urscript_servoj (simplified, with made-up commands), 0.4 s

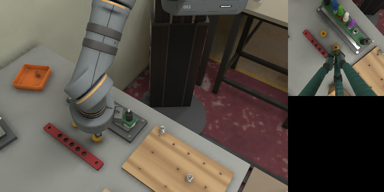R joints 32 -6 61 73 -34 68 -87, 526 -319 84, -27 -11 -96, -77 62 14, 11. Torso joints 840. Base. Camera 940 -192 737, -64 2 -77, 3 100 0
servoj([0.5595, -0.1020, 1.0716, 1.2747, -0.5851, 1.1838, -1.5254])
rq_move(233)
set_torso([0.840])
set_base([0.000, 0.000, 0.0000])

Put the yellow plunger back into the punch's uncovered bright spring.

servoj([0.5705, -0.1050, 0.9853, 1.3280, -0.5471, 1.1833, -1.5602])
rq_move(241)
set_base([0.000, 0.000, -0.0001])
